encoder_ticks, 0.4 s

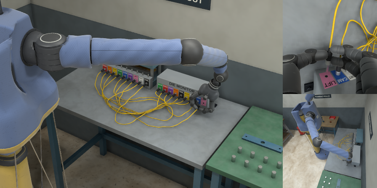R joints 91 65 -124 68 -57 36 12, 708 -695 38, -2 41 -91, 10 91 41, 4, tips 0 -16 158, 15 10 160, -15 12 159. Torso joints 834. Base. Camera -1208 -1220 1414, 76 35 -55, 41 -91 0
3082,2791,640,2820,1395,2458,2187,4,0,-16,158,15,10,160,-15,12,159,834,0,0,2048

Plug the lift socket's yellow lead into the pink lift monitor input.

3076,2787,647,2812,1408,2453,2187,0,0,2,146,15,-5,151,-15,-4,151,834,0,0,2048
